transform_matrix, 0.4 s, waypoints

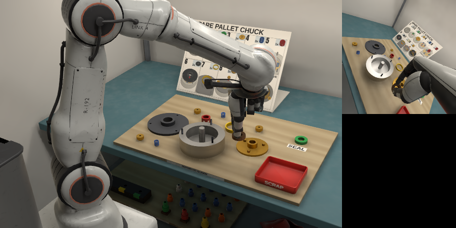R 528 -165 126, -1 3 -100, 87 49 1, 3, tips 21 49 176, 23 83 178, 9 63 89, -15 60 80, -31 60 72. Base. Camera -450 -595 776, 72 49 -49, 53 -85 -6
matrix: -0.495 0.869 -0.013 0.528 0.868 0.495 0.034 -0.165 0.036 0.006 -0.999 0.126; gripper: 0.003; thumb: 0.021 0.049 0.176; index: 0.023 0.083 0.178; middle: 0.009 0.063 0.089; ring: -0.015 0.060 0.080; little: -0.031 0.060 0.072
base: 0.000 0.000 0.000

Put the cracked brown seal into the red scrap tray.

matrix: -0.495 0.869 -0.006 0.507 0.869 0.495 0.006 -0.283 0.008 -0.002 -1.000 0.116; gripper: 0.000; thumb: 0.023 0.068 0.170; index: 0.025 0.066 0.172; ring: -0.015 0.061 0.079
